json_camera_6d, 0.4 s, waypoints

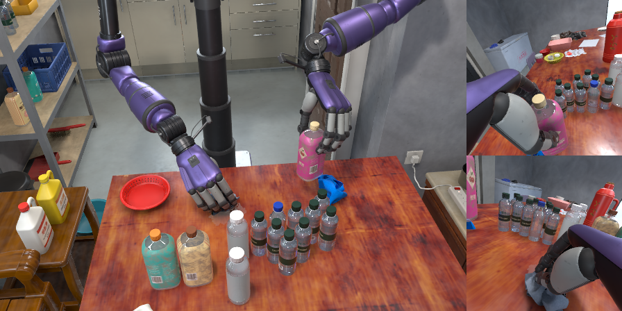R -17 163 1548, 48 72 50, 30 40 -87, 0, tips 28 74 216, 37 96 221, 7 93 219, -21 85 211, -48 92 191. L 278 -47 1461, -23 91 35, -55 -42 72, 67, tips 26 -36 218, 37 -129 220, 8 -129 219, -21 -122 213, -49 -126 191. Camera 1132, -4 -78 -63
{"right": {"position": [-0.017, 0.163, 1.548], "rotation": [0.826, -0.564, 0.026, 0.298, 0.397, -0.868], "gripper": 0.000, "thumb": [0.028, 0.074, 0.216], "index": [0.037, 0.096, 0.221], "middle": [0.007, 0.093, 0.219], "ring": [-0.021, 0.085, 0.211], "little": [-0.048, 0.092, 0.191]}, "left": {"position": [0.278, -0.047, 1.461], "rotation": [-0.800, 0.023, -0.600, -0.553, -0.416, 0.722], "gripper": 0.067, "thumb": [0.026, -0.036, 0.218], "index": [0.037, -0.129, 0.220], "middle": [0.008, -0.129, 0.219], "ring": [-0.021, -0.122, 0.213], "little": [-0.049, -0.126, 0.191]}}

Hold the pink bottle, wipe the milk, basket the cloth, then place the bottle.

{"right": {"position": [0.004, 0.158, 1.562], "rotation": [0.830, -0.557, 0.024, 0.293, 0.400, -0.868], "gripper": 0.000, "thumb": [0.030, 0.101, 0.205], "index": [0.035, 0.075, 0.213], "middle": [0.008, 0.086, 0.216], "ring": [-0.021, 0.086, 0.211], "little": [-0.048, 0.092, 0.191]}, "left": {"position": [0.278, -0.047, 1.461], "rotation": [-0.803, 0.023, -0.595, -0.548, -0.422, 0.722], "gripper": 0.052, "thumb": [0.030, -0.065, 0.212], "index": [0.037, -0.110, 0.215], "middle": [0.007, -0.119, 0.216], "ring": [-0.021, -0.122, 0.213], "little": [-0.048, -0.126, 0.191]}}
